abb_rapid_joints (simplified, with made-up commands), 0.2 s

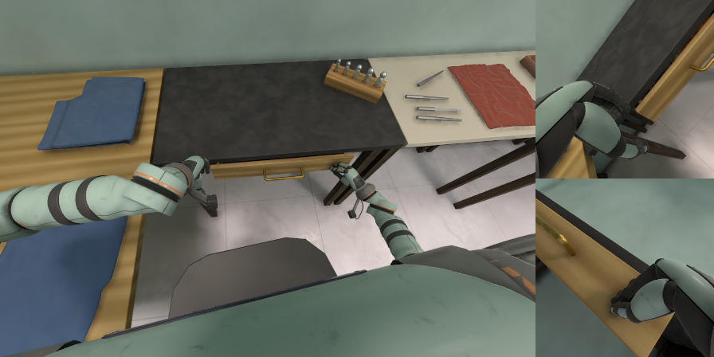R joints -5 21 6 67 -47 64 28, 405 -333 697, 77 37 -52, 47 23 85, 0, tips 13 33 105, 18 40 105, 4 34 100. L joints 53 48 -69 137 57 -108 114, 365 85 862, 0 0 -100, -97 24 0, 44, tips 13 -11 105, 18 -68 105, 3 -68 105. Torso joints 240. Base. Camera 118 -14 1343, 41 -12 -90, -21 -98 3
T_ROB_R: MoveAbsJ [-5.1,21.1,5.7,67.2,-47.1,63.8,27.9], v10, fine, tool0;
T_ROB_R: g_MoveTo 0.0;
T_ROB_R: Set_thumb [13.3,32.7,104.7];
T_ROB_R: Set_index [17.5,40.4,104.8];
T_ROB_R: Set_middle [4.1,33.6,100.0];
T_ROB_L: MoveAbsJ [53.4,47.7,-68.7,136.8,57.3,-108.2,113.8], v10, fine, tool0;
T_ROB_L: g_MoveTo 44.4;
T_ROB_L: Set_thumb [12.8,-10.8,104.7];
T_ROB_L: Set_index [18.1,-67.8,104.9];
T_ROB_L: Set_middle [3.3,-67.8,105.1];
Set_torso [239.9];
Set_base [0.0,0.0,0.0];

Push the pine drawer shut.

T_ROB_R: MoveAbsJ [-3.7,21.5,5.5,65.8,-47.2,63.5,28.5], v30, fine, tool0;
T_ROB_R: g_MoveTo 0.5;
T_ROB_R: Set_thumb [12.8,38.2,103.2];
T_ROB_R: Set_index [17.8,39.1,104.8];
T_ROB_R: Set_middle [3.3,42.5,105.1];
T_ROB_L: MoveAbsJ [53.5,47.8,-68.5,135.9,57.0,-107.1,112.8], v20, fine, tool0;
T_ROB_L: Set_thumb [13.0,-10.1,104.4];
T_ROB_L: Set_middle [3.3,-67.9,105.1];
Set_base [-0.1,0.0,0.0];
